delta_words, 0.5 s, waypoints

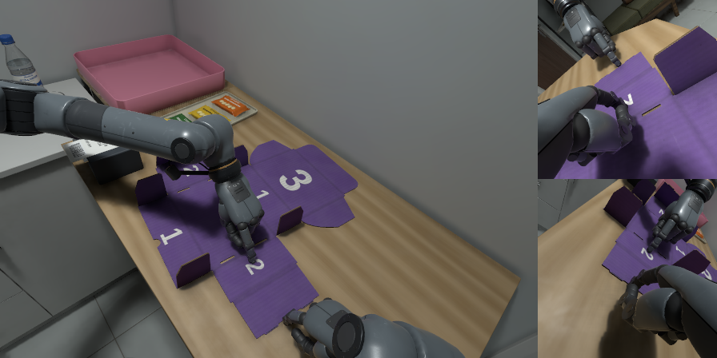R 117 538 151, 2 100 -4, -53 4 85, 0, tips 36 77 95, 29 108 121, 6 40 65, -13 38 59. L -27 538 369, -1 100 1, -68 -1 73, 0, tips 35 -77 94, 30 -110 121, 6 -40 65, -13 -37 59. Base. Camera 551, 5 70 71, 100 -8 0

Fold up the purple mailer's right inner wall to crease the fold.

R left 2 down 2 away 5 tipaway 6 tipleft 4 open 1t500500500i501503499m500500500r500500500 L left 1 down 9 tipaway 1 tipleft 2i500501500m500500500r500499500
